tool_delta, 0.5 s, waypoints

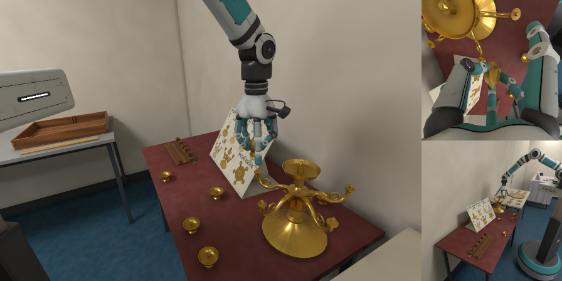R 111 252 534, 0 100 0, -91 0 41, 24, tips 0 -19 146, 90 -30 145, 12 17 146, -12 17 146, -100 -32 140. Base. Camera 544, -3 40 92, 100 7 0

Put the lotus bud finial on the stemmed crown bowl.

R501390466500500438486t500525484i500500500m486481486r513480486l500500500 B500500500
